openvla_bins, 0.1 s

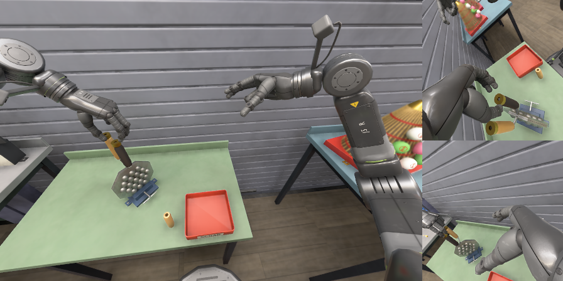R 67 -105 391, -84 51 19, -22 -64 74, 96, tips 15 -12 123, 23 106 124, 6 106 125, -10 41 66, -21 39 60. L -291 -11 429, 0 75 66, -99 8 -9, 34, tips 15 -22 124, 24 -71 126, 6 -71 126, -10 -40 66, -21 -39 59. Base. Camera 626, 0 -75 -66

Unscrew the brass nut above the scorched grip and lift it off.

128 128 128 128 128 128 255 128 128 128 128 128 128 128 128 128 128 128 128 128 128 128 128 129 129 128 131 130 91 128 128 128 128 128 128 128 128 128 128 128 128 128 128 128 128 128 128
